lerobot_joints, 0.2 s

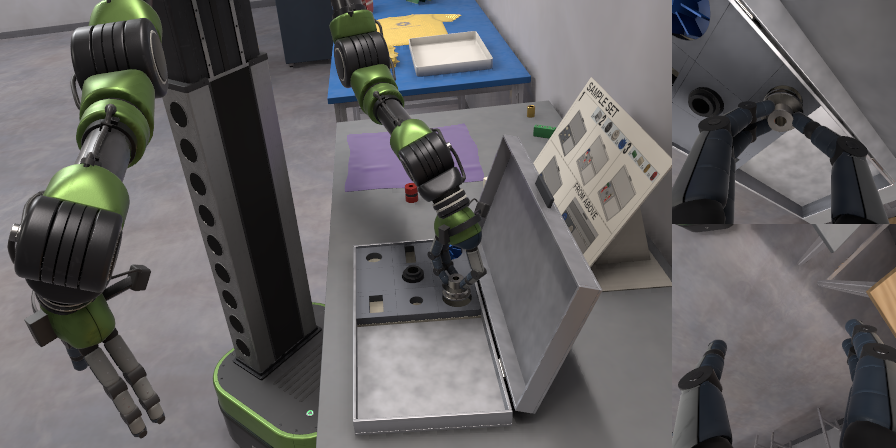R joints 42 64 23 -28 -116 -47, 530 -683 285, 0 0 -100, 100 0 0, 126, tips 0 -75 146, 12 74 147, -12 74 147. L joints -32 26 56 -20 -48 -148, 599 -75 73, -3 1 -100, 99 -15 -3, 18, tips 0 16 144, 12 -18 146, -12 -19 146. Torso joints 761. Base. Camera 1095 -836 778, -61 59 -53, 74 66 -12
{"right_j1.pos": 41.7, "right_j2.pos": 63.6, "right_j3.pos": 22.8, "right_j4.pos": -28.3, "right_j5.pos": -115.6, "right_j6.pos": -47.3, "right_grip.pos": 100, "right_thumb_x.pos": 0.0, "right_thumb_y.pos": -74.8, "right_thumb_z.pos": 145.6, "right_index_x.pos": 11.5, "right_index_y.pos": 73.6, "right_index_z.pos": 146.7, "right_middle_x.pos": -11.5, "right_middle_y.pos": 73.6, "right_middle_z.pos": 146.7, "left_j1.pos": -32.2, "left_j2.pos": 26.3, "left_j3.pos": 56.0, "left_j4.pos": -19.7, "left_j5.pos": -47.7, "left_j6.pos": -147.8, "left_grip.pos": 14, "left_thumb_x.pos": 0.0, "left_thumb_y.pos": 16.1, "left_thumb_z.pos": 143.7, "left_index_x.pos": 11.5, "left_index_y.pos": -18.2, "left_index_z.pos": 145.8, "left_middle_x.pos": -11.5, "left_middle_y.pos": -18.9, "left_middle_z.pos": 145.9, "t1.pos": 760.9, "forward.pos": 0.0, "left.pos": 0.0, "turn_left.pos": 0.0}

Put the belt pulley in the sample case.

{"right_j1.pos": 41.7, "right_j2.pos": 63.6, "right_j3.pos": 22.9, "right_j4.pos": -28.3, "right_j5.pos": -115.6, "right_j6.pos": -47.4, "right_grip.pos": 100, "right_thumb_x.pos": 0.0, "right_thumb_y.pos": -74.8, "right_thumb_z.pos": 145.6, "right_index_x.pos": 11.5, "right_index_y.pos": 73.6, "right_index_z.pos": 146.8, "right_middle_x.pos": -11.5, "right_middle_y.pos": 73.6, "right_middle_z.pos": 146.8, "left_j1.pos": -32.0, "left_j2.pos": 26.7, "left_j3.pos": 54.4, "left_j4.pos": -19.4, "left_j5.pos": -46.4, "left_j6.pos": -147.7, "left_grip.pos": 2, "left_thumb_x.pos": 0.0, "left_thumb_y.pos": -6.3, "left_thumb_z.pos": 133.5, "left_index_x.pos": 11.5, "left_index_y.pos": 2.8, "left_index_z.pos": 136.9, "left_middle_x.pos": -11.5, "left_middle_y.pos": 2.6, "left_middle_z.pos": 137.0, "t1.pos": 760.9, "forward.pos": 0.0, "left.pos": -0.2, "turn_left.pos": 0.0}
